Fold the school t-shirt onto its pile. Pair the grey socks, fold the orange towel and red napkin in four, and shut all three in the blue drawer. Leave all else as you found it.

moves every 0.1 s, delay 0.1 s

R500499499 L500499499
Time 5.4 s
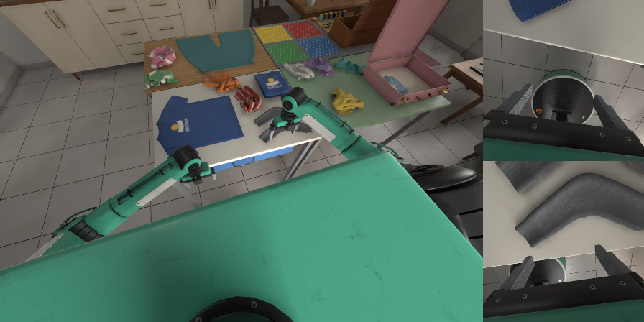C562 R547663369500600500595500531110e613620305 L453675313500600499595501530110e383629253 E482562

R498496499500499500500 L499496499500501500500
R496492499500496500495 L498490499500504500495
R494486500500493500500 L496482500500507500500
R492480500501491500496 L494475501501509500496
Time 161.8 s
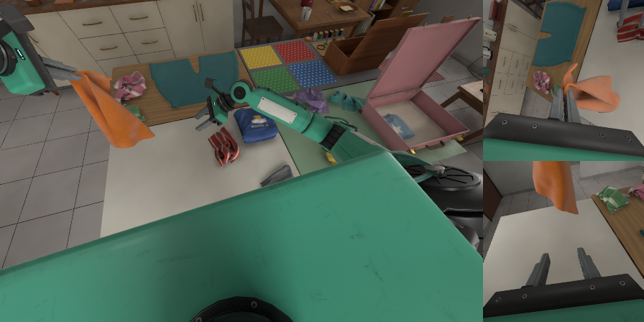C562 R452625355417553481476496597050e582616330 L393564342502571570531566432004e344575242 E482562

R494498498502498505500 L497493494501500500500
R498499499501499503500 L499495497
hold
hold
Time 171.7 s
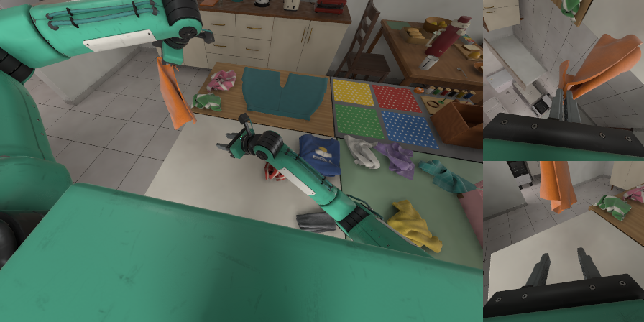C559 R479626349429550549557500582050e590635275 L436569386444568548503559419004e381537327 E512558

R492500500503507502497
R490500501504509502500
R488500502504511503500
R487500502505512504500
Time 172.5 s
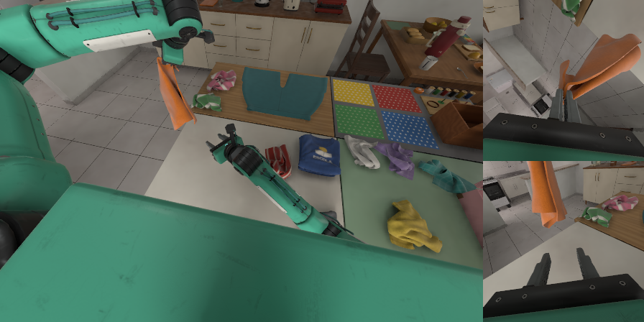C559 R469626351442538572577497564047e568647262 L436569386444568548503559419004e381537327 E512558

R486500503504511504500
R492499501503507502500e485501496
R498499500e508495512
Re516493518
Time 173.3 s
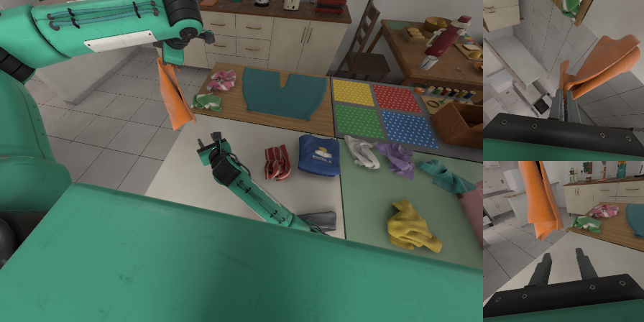C559 R461627354455527585588498547044e555649256 L436569386443567547503559419004e380537327 E512558

Re513494518
R501500501501501501497e507495514
R492499503503505502500e488498503
R487499502504507503500e482498502
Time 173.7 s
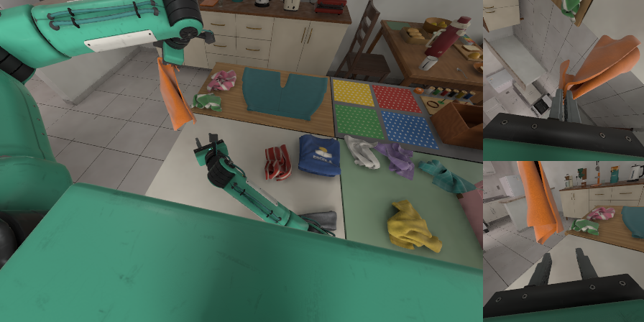C559 R459627354457525587590499544041e557647261 L436569386444567547503559419004e381537327 E512558

R490498499e498494513
R499499499501501501500e513490524
R503499500e517487528
Re516486528
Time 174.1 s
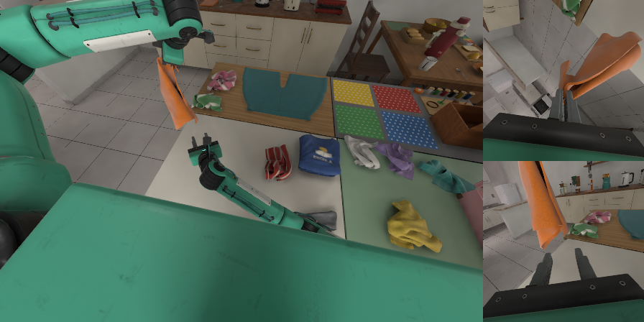C559 R456627355463520591592500538041e558643269 L436569386444568548503559419004e382537327 E512558

R498499501501502500500e506487523
R491500505503506501500e486494510
R487499507503508502500e476497503
R492498503502505501500e489494509
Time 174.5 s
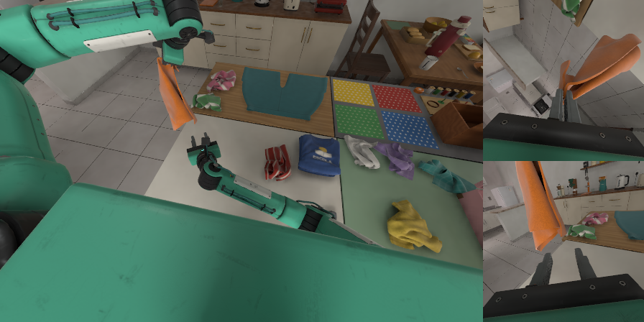C559 R453627357468517593595501532041e554640274 L436569386444568547503559419004e381537327 E512558

Re504490516
R503499500e508488518
R497499505501503500500e494490513
R490500510503508501500e476493506
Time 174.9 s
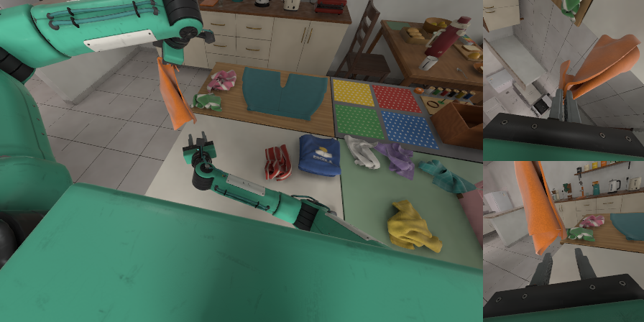C559 R452627358471516594596501529041e554636280 L436569386444567548503559419004e381537327 E512558

R490499507503507501500e481491510
R496498502e498485519
Re507482523
Re507480524
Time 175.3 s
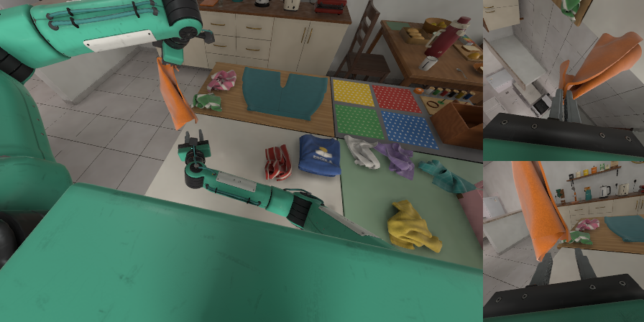C559 R449627361478513597598501522041e551632284 L436569386444568548503559419004e382537327 E512558

R501499499500500500497e505479523
R497499502501502500500e494484515
R493499506502505500500e483492505
R492499507502506500500
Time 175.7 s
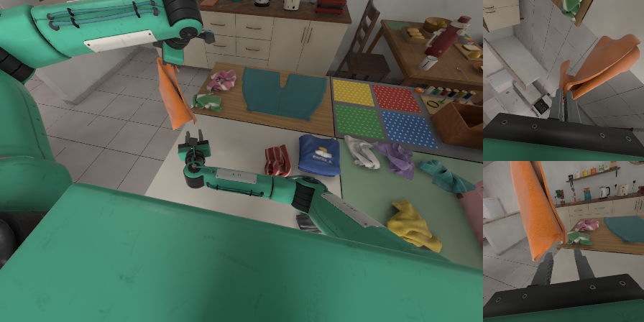C559 R448628362481511597598501519038e549624293 L436569386444567547503559419004e381537327 E512558

R495499505502504500500
R499499502501502500500
hold
hold
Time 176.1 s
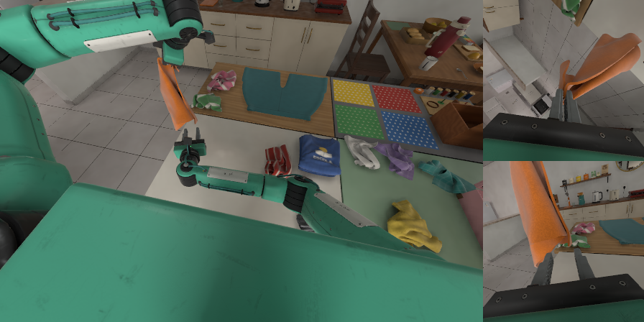C559 R446628365486509599599500514038e546624293 L437569386444568548503559419004e381537327 E512558

hold
R500499499
hold
hold
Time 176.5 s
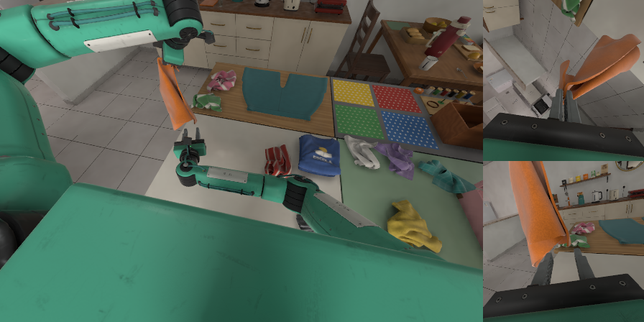C559 R446628365486509599599500514038e545624293 L436569386444568548503559419004e381537327 E512558

hold
hold
R502498501
R502498504
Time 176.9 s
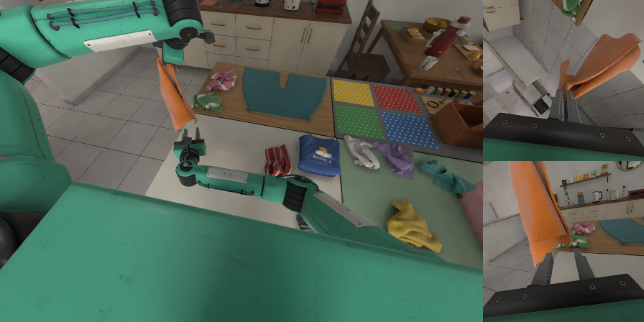C559 R446628365486509599599500514038e545624293 L436569386444568548503559419004e381537327 E512558

R503498507
R504497509501500500500
R505497511
R504497514501500500496
